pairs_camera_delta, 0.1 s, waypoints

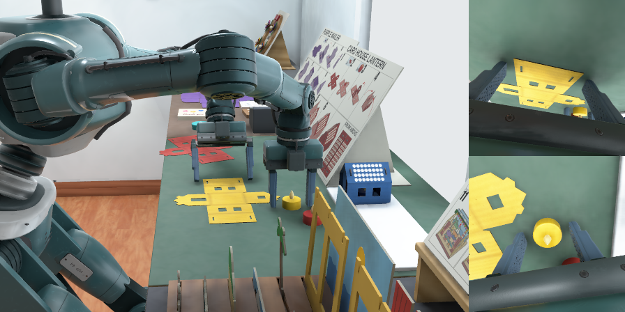R 114 88 1179, 0 95 31, 100 -3 8, 62. L -25 43 1321, 5 96 -26, 99 -3 10, 110. Base. Camera 462, 0 -95 -31

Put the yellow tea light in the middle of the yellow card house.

R: position x=+1 y=+0 z=+0 rotation rx=+0.3 ry=+0.0 rz=+0.3 grip=+1 | L: position x=-1 y=+6 z=+2 rotation rx=+0.5 ry=+0.3 rz=+0.2 grip=+1 | base forward=+0 left=+0 turn_left=+0.0
